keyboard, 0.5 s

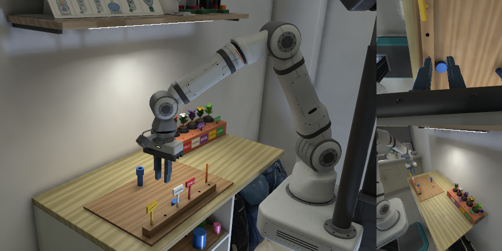R -58 515 941, 0 100 1, -86 0 52, 22. Base. Camera 665, 1 35 94, 100 -3 0

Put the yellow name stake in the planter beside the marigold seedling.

> a22 f17 s70 q1
